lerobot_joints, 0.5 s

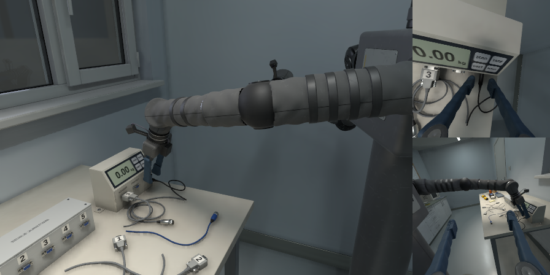R joints -16 39 33 131 -83 87 -75, 355 -243 1091, 32 94 -10, 94 -33 -3, 124. L joints 82 -1 -100 39 -104 65 6, 742 -44 863, 29 -26 -92, -30 -94 17, 32. Camera 436 782 1290, 13 -94 -33, -99 -13 -3
{"right_j1.pos": -16.1, "right_j2.pos": 38.7, "right_j3.pos": 33.2, "right_j4.pos": 131.1, "right_j5.pos": -82.7, "right_j6.pos": 86.9, "right_j7.pos": -74.7, "right_grip.pos": 100, "left_j1.pos": 82.4, "left_j2.pos": -0.7, "left_j3.pos": -99.9, "left_j4.pos": 39.0, "left_j5.pos": -104.1, "left_j6.pos": 64.9, "left_j7.pos": 6.0, "left_grip.pos": 26}

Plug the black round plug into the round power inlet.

{"right_j1.pos": -16.1, "right_j2.pos": 38.7, "right_j3.pos": 33.1, "right_j4.pos": 131.1, "right_j5.pos": -82.7, "right_j6.pos": 86.9, "right_j7.pos": -74.6, "right_grip.pos": 100, "left_j1.pos": 93.4, "left_j2.pos": 11.9, "left_j3.pos": -109.2, "left_j4.pos": 78.3, "left_j5.pos": -125.6, "left_j6.pos": 63.7, "left_j7.pos": 42.5, "left_grip.pos": 26}
